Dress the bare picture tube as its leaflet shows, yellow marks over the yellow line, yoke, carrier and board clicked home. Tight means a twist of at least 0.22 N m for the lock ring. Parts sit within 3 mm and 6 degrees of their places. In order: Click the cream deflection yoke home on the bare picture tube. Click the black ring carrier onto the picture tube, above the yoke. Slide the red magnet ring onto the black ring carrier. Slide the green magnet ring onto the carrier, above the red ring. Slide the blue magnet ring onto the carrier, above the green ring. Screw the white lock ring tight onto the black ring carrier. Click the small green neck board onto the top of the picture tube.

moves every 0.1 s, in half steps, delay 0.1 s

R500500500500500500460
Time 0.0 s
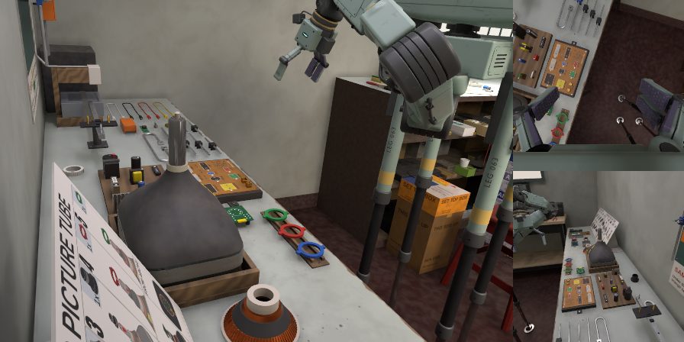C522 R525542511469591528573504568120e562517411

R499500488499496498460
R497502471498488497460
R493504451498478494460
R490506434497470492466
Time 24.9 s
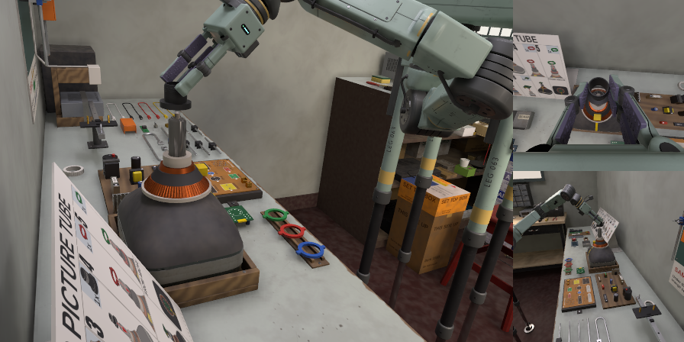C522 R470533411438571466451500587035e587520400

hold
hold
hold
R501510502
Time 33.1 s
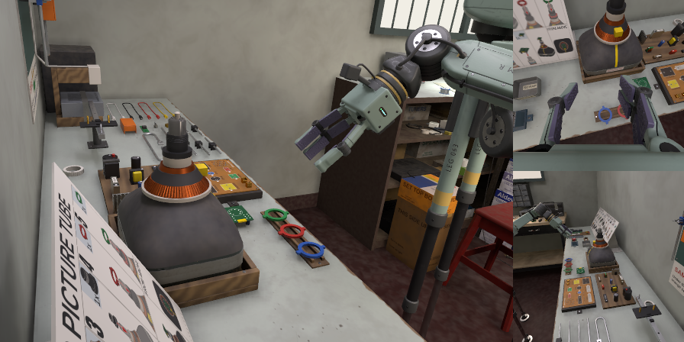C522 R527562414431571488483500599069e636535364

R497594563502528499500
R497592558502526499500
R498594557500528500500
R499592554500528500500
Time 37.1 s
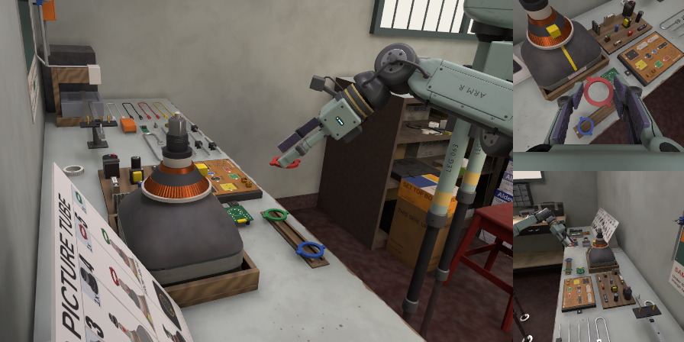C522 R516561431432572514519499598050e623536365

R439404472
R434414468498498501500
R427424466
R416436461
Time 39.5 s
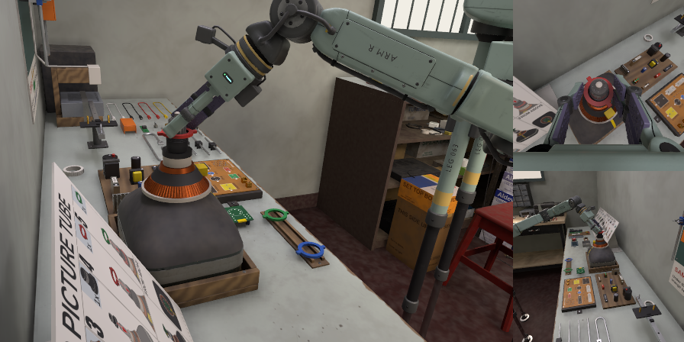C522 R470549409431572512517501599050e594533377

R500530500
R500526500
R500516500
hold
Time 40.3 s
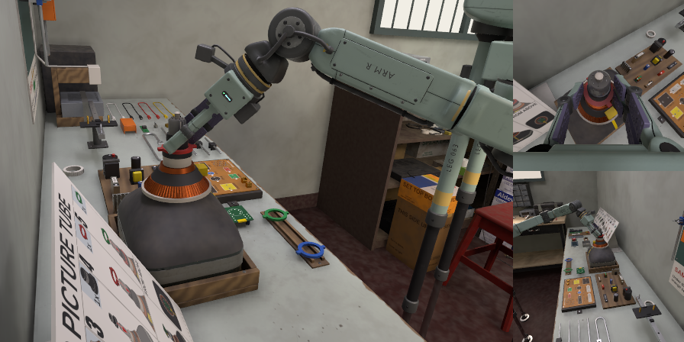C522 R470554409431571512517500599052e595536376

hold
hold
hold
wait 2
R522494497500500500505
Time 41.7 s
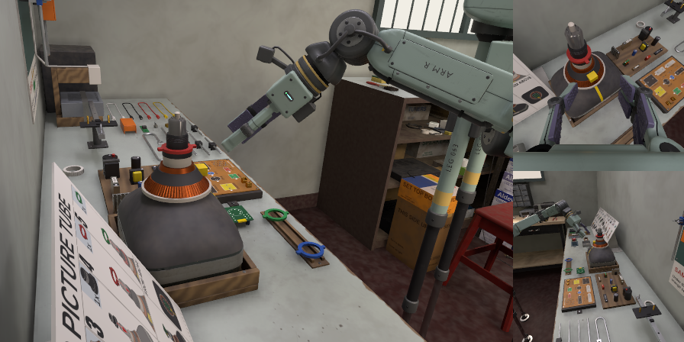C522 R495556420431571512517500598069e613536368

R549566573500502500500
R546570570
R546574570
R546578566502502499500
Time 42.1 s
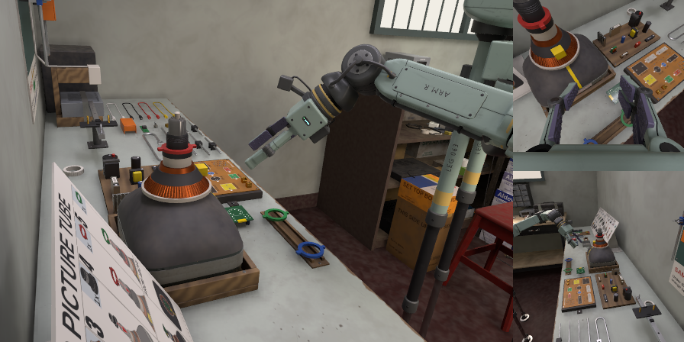C522 R505571434431571512518500598069e614540367

R542580561
R540584560500502500500
R537582557500502500500
R534578549
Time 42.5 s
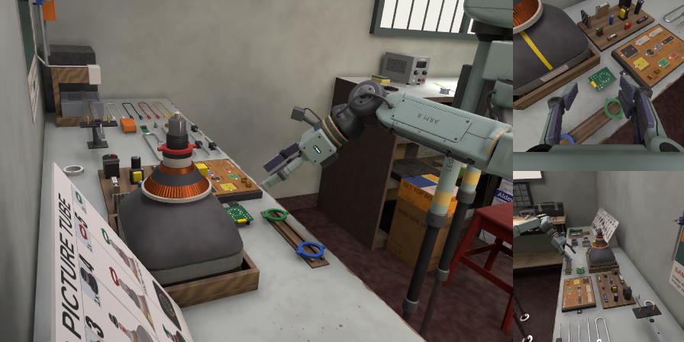C522 R514587447430571513519500598069e611548367

R526568538500502500500
R518550526
R513532518
R506514508
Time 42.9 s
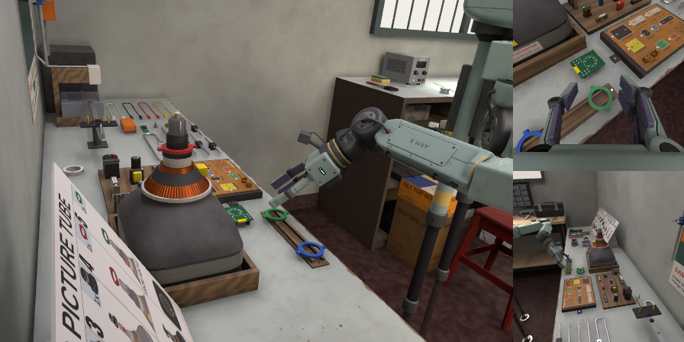C522 R518598453430570514520500598069e609555368

hold
hold
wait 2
R502516499
R500532497
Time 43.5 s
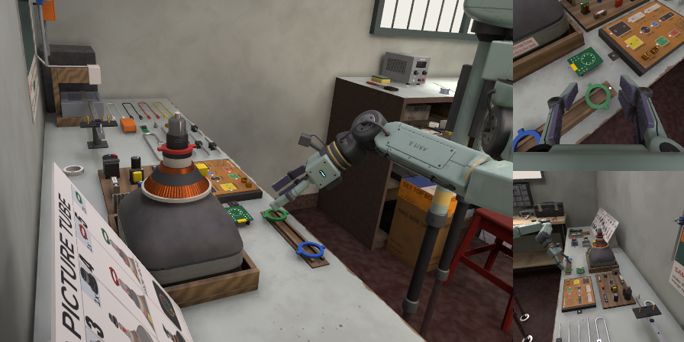C522 R518599453431571514520500598069e609556368

R500538497502500499500
R500530497
R503516500
hold
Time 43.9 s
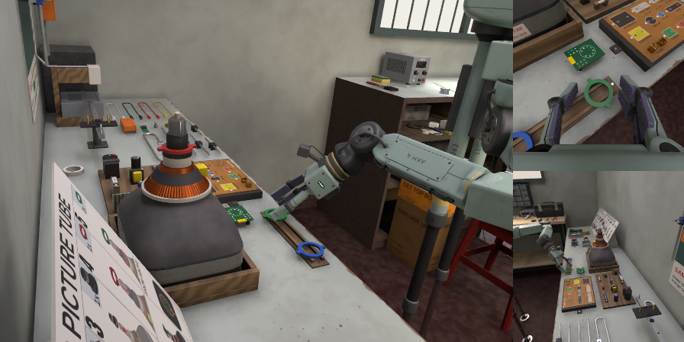C522 R518606453431571514520499598069e610561368

R500500500
hold
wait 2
R500502500500500500477
R500504500
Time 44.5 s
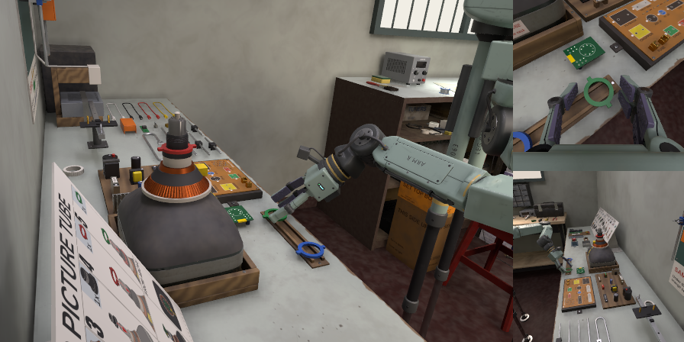C522 R518606453431571514520499598069e610561368

hold
hold
hold
hold
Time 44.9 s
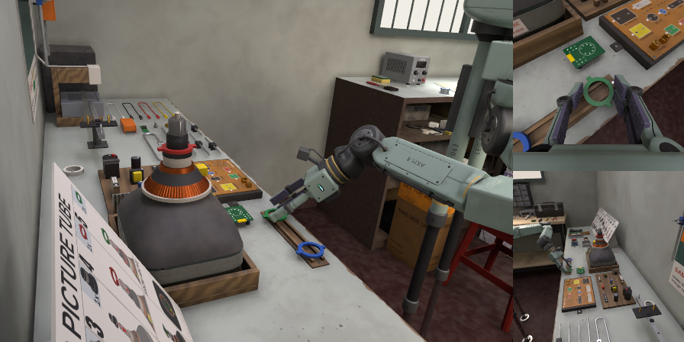C522 R518606453431571514520499598051e610561368

hold
hold
R500476500e497476500
R497448500
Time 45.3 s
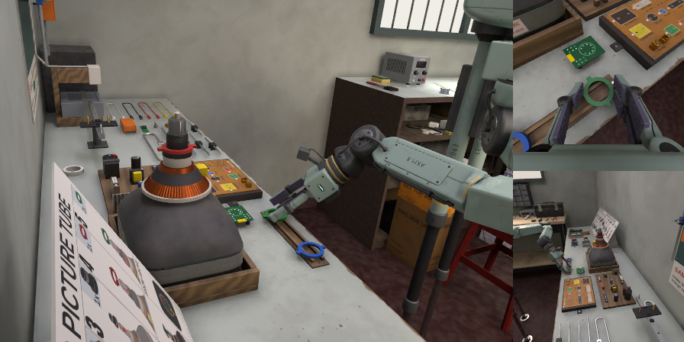C522 R518605453431571514520499598050e610560368

R494418495
R489400491
R484390484
R480390482500498500500
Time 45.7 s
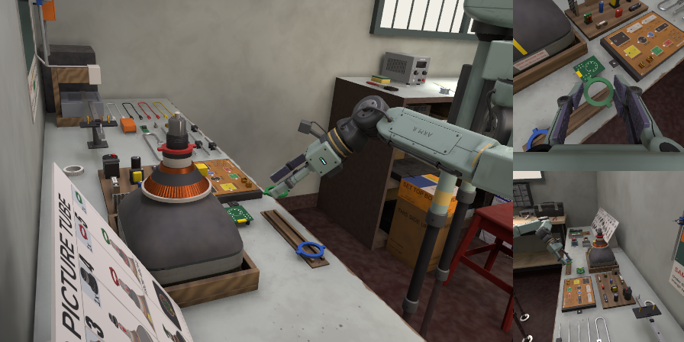C522 R517589451431571515520499598050e609551367

R473388475
R466392472
R462396466
R456396462
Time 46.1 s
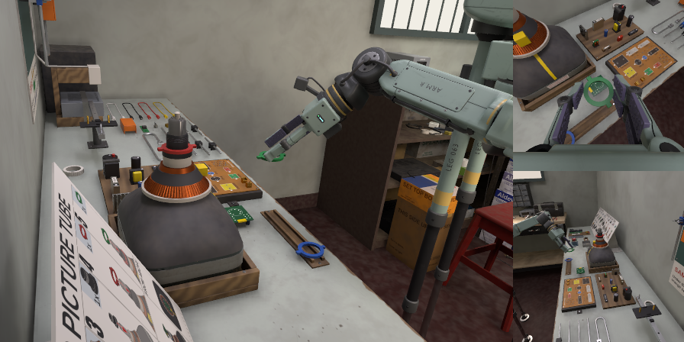C522 R510563445431571514519499598050e610536369

R451400458
R449408455
R442416448500498503500
R436422443
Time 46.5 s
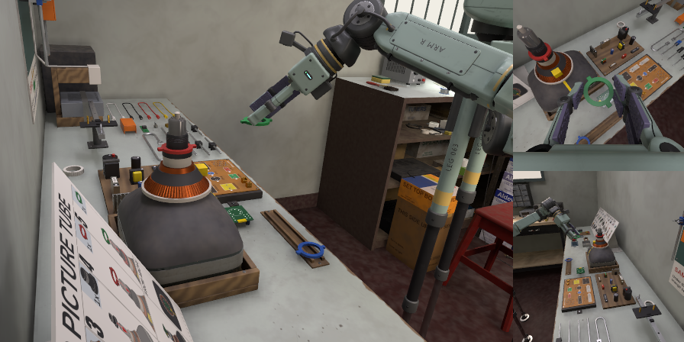C522 R499544436431571514519499598050e607529371

R429436437
R423452432500498500500
R417472426
R416488425
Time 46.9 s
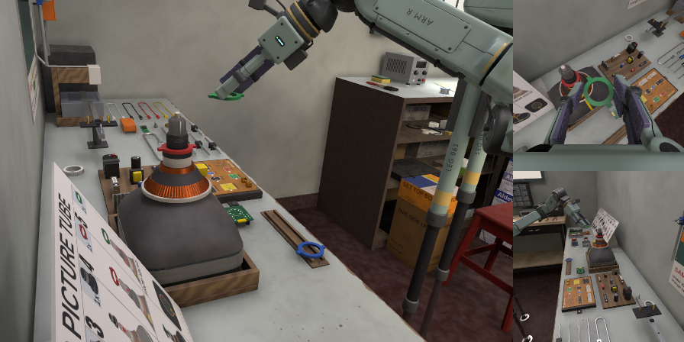C522 R486534424431571514519499598050e602526374

R422502430
R433510439
R455520460
R478526479
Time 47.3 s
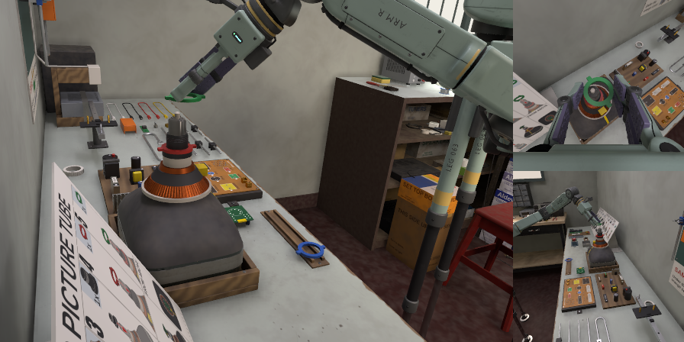C522 R471534410431571514519499598050e593528379

R494518495498498501500
R499506498
hold
hold
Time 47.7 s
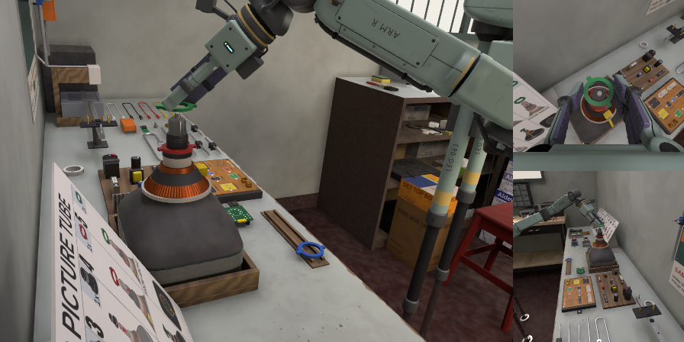C522 R469537409431571513518499598050e592530379

hold
R501514502498500501500
R501528504
R500542503
R500544500
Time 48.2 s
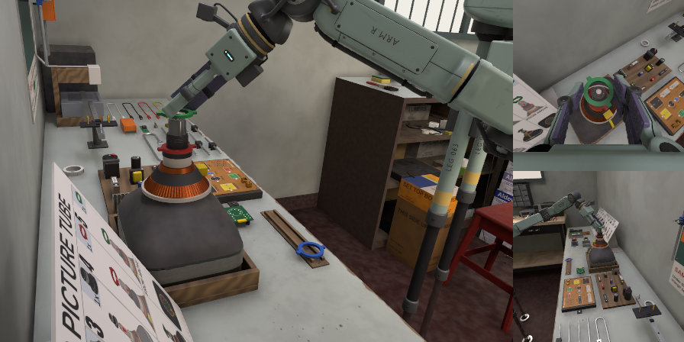C522 R469542410430571512518500598050e593532378

R500538500
R502530499
R500526500
R500526500
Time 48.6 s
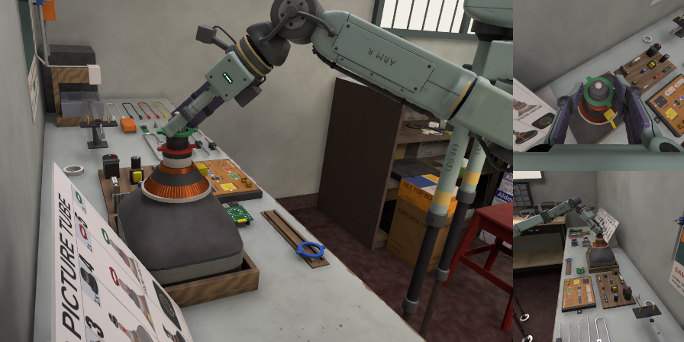C522 R469549409430571512518500598050e594535376

R500526500
R500524500
R500514500
hold
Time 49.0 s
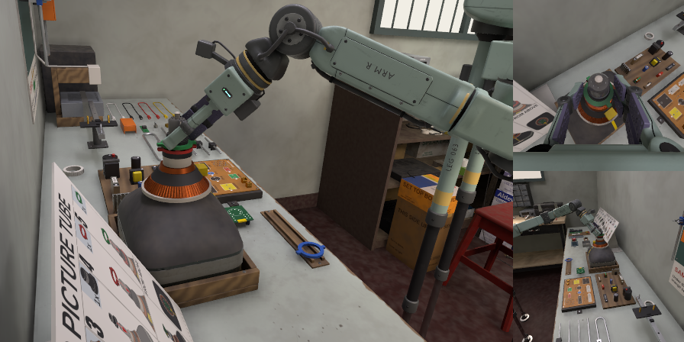C522 R469553409430571512518500598050e594538376

hold
R500502500499500498514
hold
R500502500
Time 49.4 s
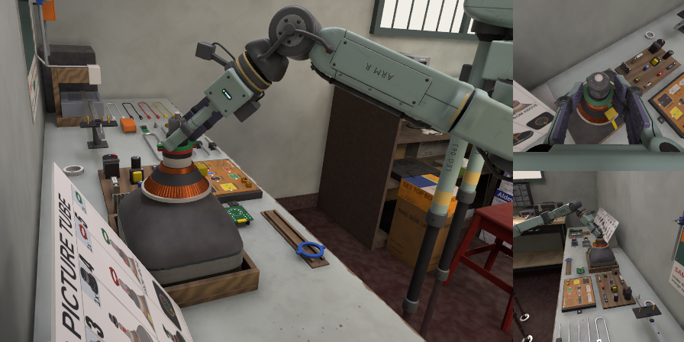C522 R469554409431571512518501598057e594537376

hold
hold
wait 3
R522494497500500500505
R549486493
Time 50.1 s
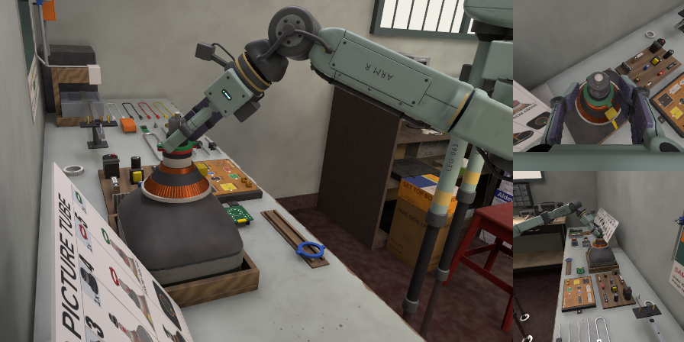C522 R471553409431571512518501598065e595537375

R577478488
R595482490
R603500501e587514464
R604524513
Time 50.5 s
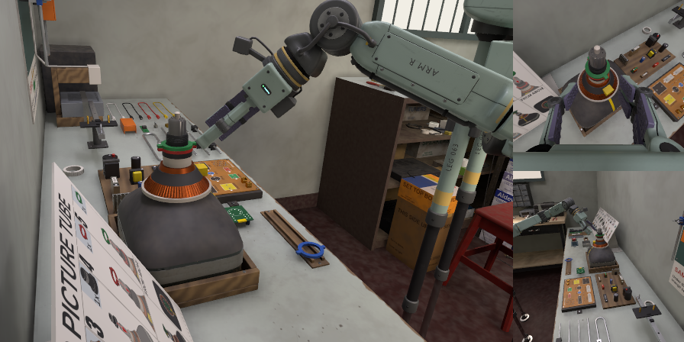C522 R486550407430571511517501598069e606537370

R594550520502502499500
R588566521
R586578523
R582584523
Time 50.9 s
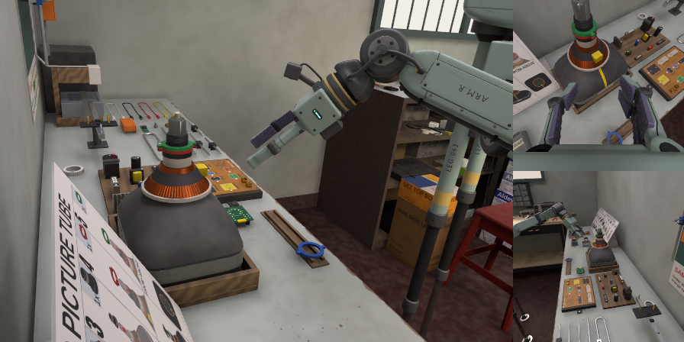C522 R508562412430570512518501598069e627545363

R578588521502502499500
R573592520
R569594518500502497500
R565594516
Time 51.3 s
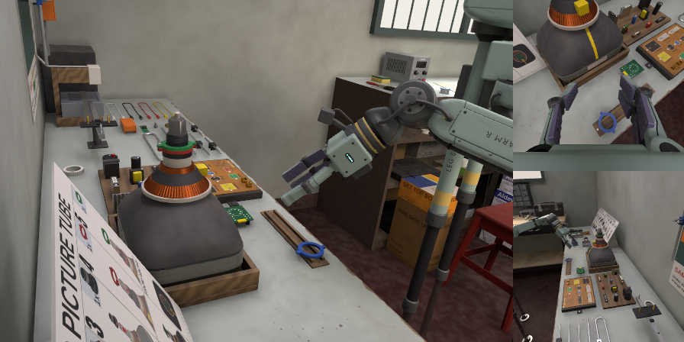C522 R523581416430571513519500598069e641557362

R555586513
R545576512500502500500
R531558510
R519538506
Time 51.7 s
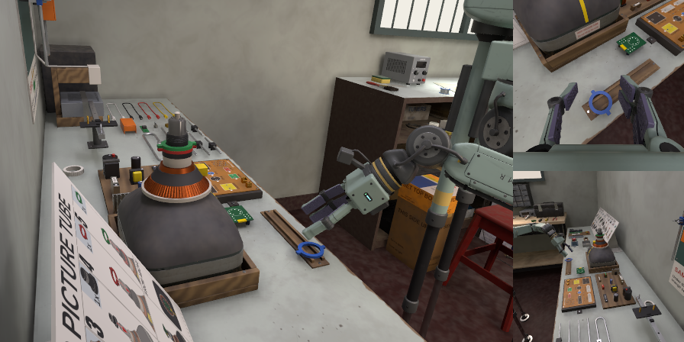C522 R532596418430570514519500598069e650566364

R508518501
R503506500
hold
hold
hold
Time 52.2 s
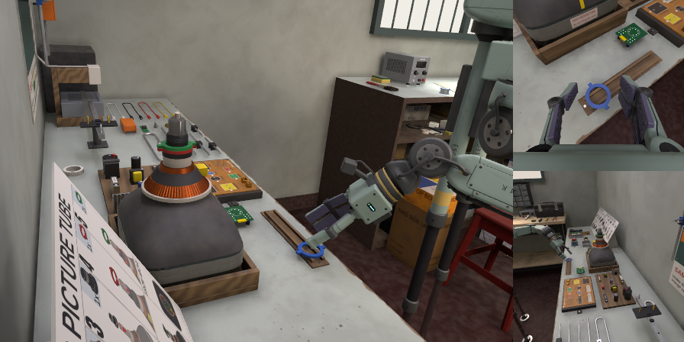C522 R534599419431571514520500598069e653569365

R500516500502502499500
R502530499
R502534499
R502528499499500498500
R502516499
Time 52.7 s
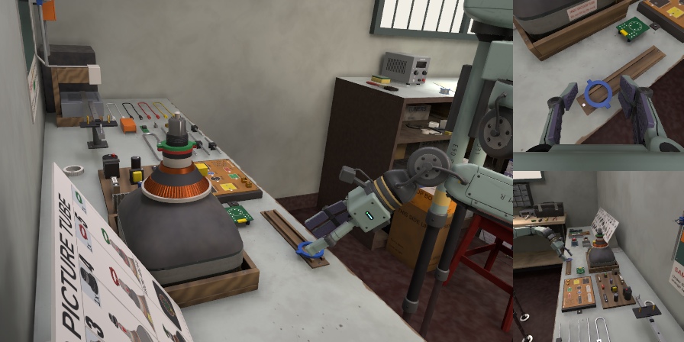C522 R534605419431571515520499598069e655572366

hold
hold
hold
R500502500500500500477
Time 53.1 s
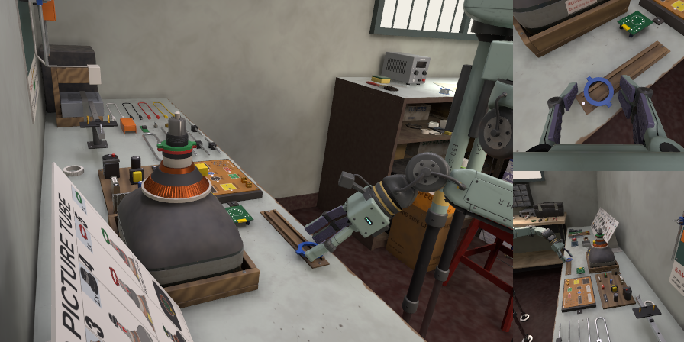C522 R534606419432571514520500598069e655572366

hold
R500502500
hold
hold
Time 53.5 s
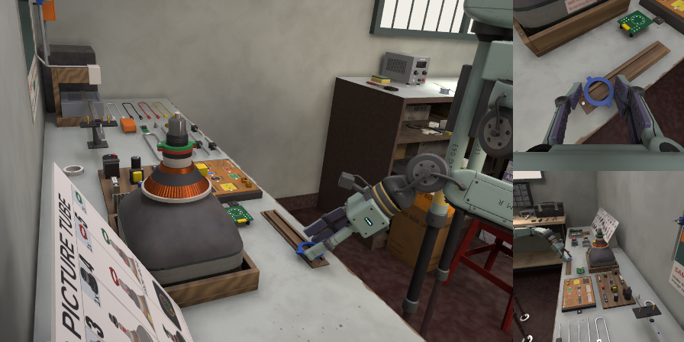C522 R534606419431571514520500598051e655573366

hold
hold
hold
R498476501
R497448500
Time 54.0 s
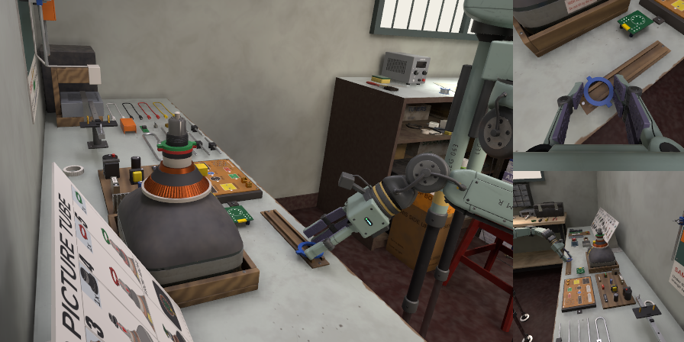C522 R534606419432571514520500598050e654572366

R492418499
R486402498
R479392498
R472386495500498500500
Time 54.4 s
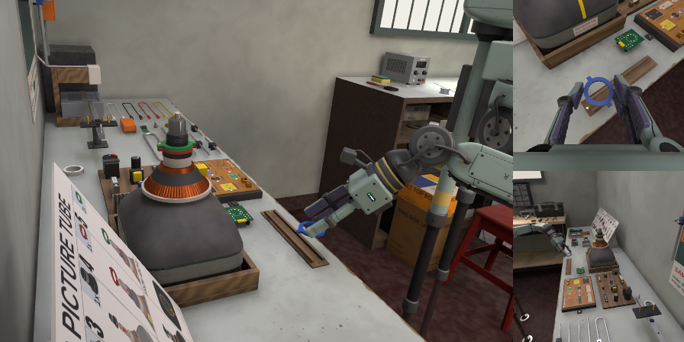C522 R532589418432572514520500598050e649560363

R464390494
R457392494
R449398494
R443398491
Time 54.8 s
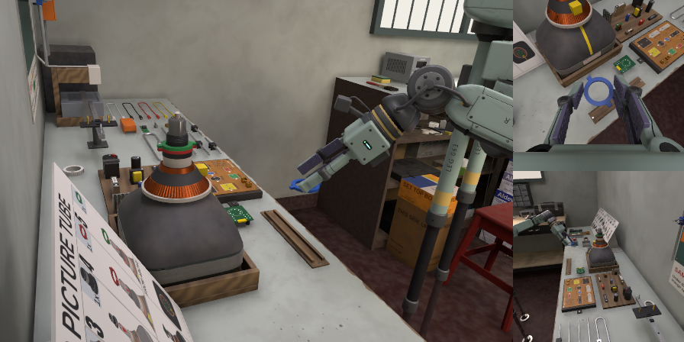C522 R525566417432572514520500598050e638546362

R437404490501498502500
R430406490
R423414488
R415422486
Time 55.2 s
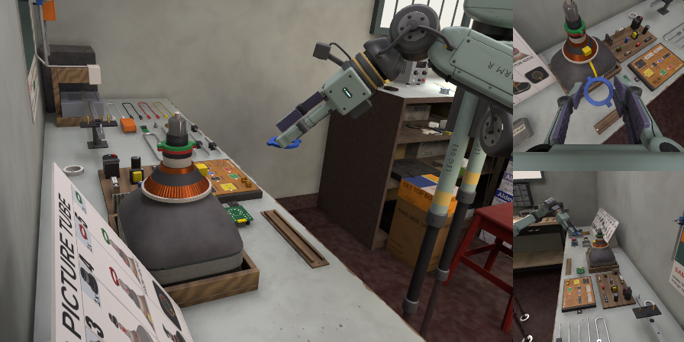C522 R511546415432572514519499598050e624534365

R405438486
R398452486498498501500
R391472484
R385488483
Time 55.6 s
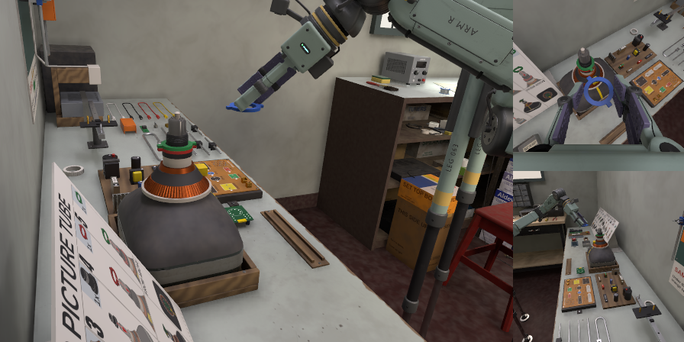C522 R491533413432572514519499598050e606526373

R395504483500498503500
R410512487
R443520491
R469526495
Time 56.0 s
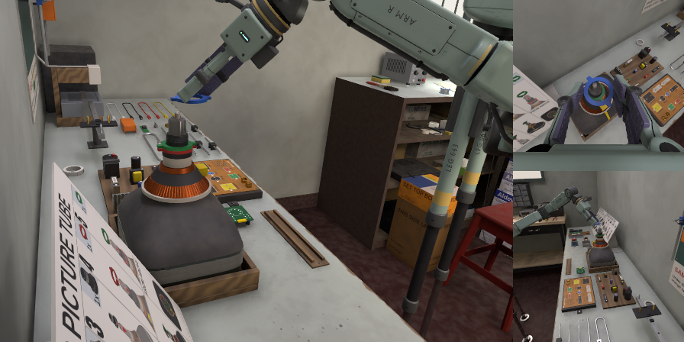C522 R471534410432572514519499598050e592527380

R489522495
hold
hold
hold
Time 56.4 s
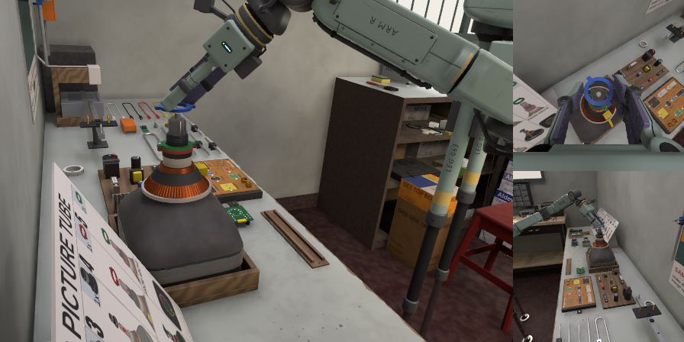C522 R469537409431571513518499598050e592528380

R502500499
hold
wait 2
R503516500498498501500
R503532500
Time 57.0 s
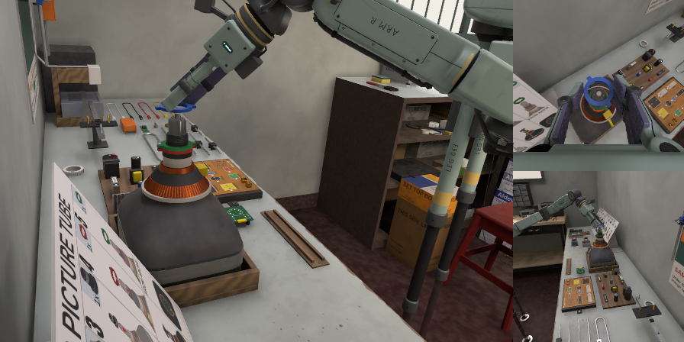C522 R469537409431572513518500598050e592528379

R503546500
R501548502
R502540499
R500528500
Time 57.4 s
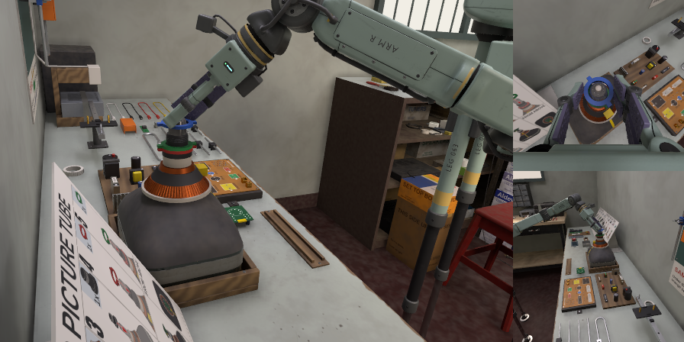C522 R470546410431571512517500599050e594533377

R500526500
R500528500
R500518500
hold
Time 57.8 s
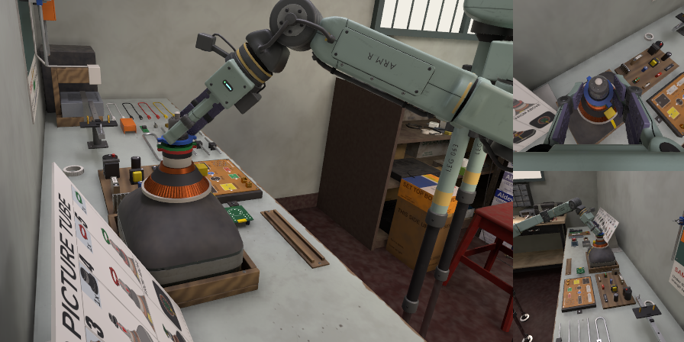C522 R470551409431571512517500599050e594535376

hold
R500502500500500500514
hold
hold
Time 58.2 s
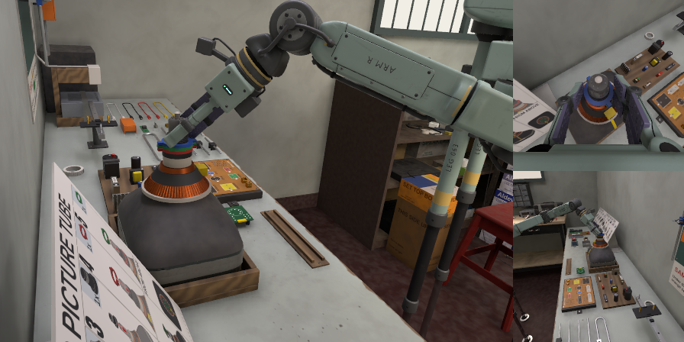C522 R470552409431571512517500598052e594535376

hold
hold
hold
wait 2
R519494496500500500508
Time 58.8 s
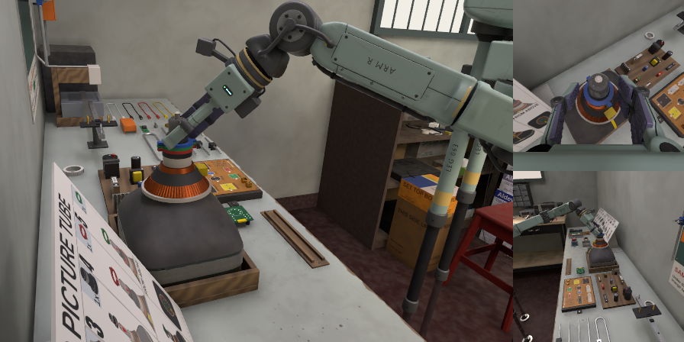C522 R470552409431571512517500599064e594535376

R539488493
R556474490
R561460489e547490480
R550440492e532478490
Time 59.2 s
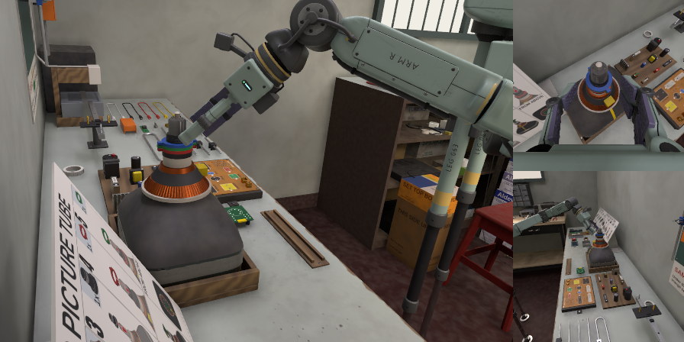C522 R478548408431571512517501599072e600534373

R535422495e514464502
R522420497499500498500
R516430499
R512448499
